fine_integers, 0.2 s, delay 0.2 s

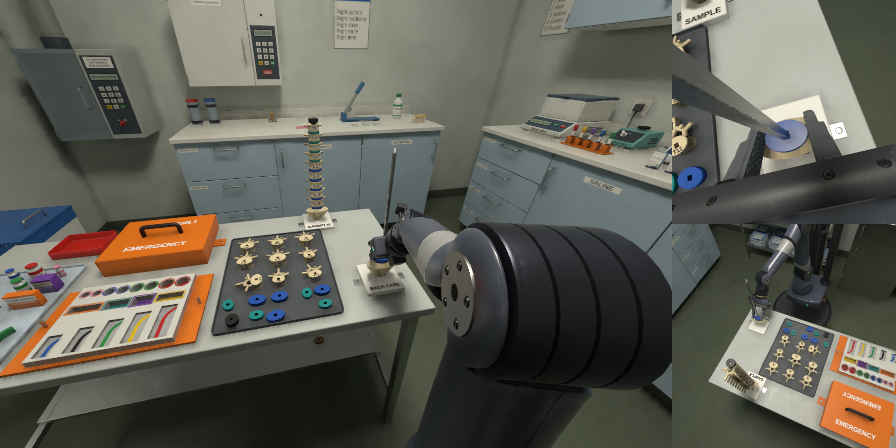R 547 -111 89, 64 0 -77, 0 -100 0, 44. Base. Head -12 32. Camera 28 134 540, 83 -18 -53, -21 -98 0
54712,-11075,8915,-29527,-10,-10600,4402,0,0,0,-2166,5590

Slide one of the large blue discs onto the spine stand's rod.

54713,-11033,8505,-29522,-11,-10617,3424,1,2,0,-2162,5592
